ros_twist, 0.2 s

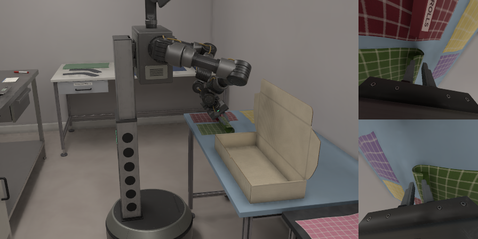R 439 -163 71, 58 15 -80, -81 4 -58, 19. L 446 -16 71, 56 -21 -80, 81 -5 58, 19. Base. Camera -221 -1989 776, 20 92 -34, 98 -21 -1

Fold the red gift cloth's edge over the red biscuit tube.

right_twist: {linear: {x: 0.029, y: 0.084, z: 0.054}, angular: {x: -0.04, y: 0.22, z: -0.03}}
right_gripper: {position: 0.022}
left_twist: {linear: {x: 0.029, y: 0.085, z: 0.055}, angular: {x: 0.07, y: 0.25, z: 0.03}}
left_gripper: {position: 0.022}
cmd_vel: {linear: {x: 0.000, y: 0.000}, angular: {z: 0.00}}
